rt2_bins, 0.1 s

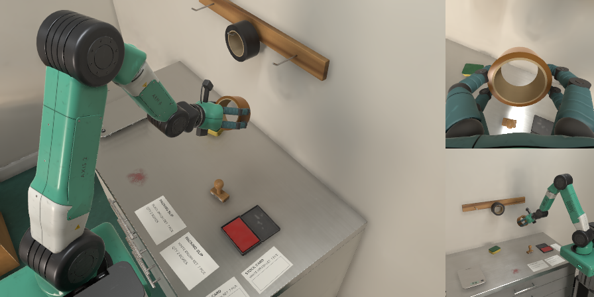R 232 -524 289, 19 -82 -55, -92 -35 20, 84, tips 19 -50 146, 18 50 147, -18 47 146, -18 -48 146. Camera -429 -68 1002, 58 -37 -73, -58 -81 -5

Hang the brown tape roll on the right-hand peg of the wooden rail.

0 125 124 137 117 121 121 115 128 128 128 128 128 129 128 128 129 128 128 128
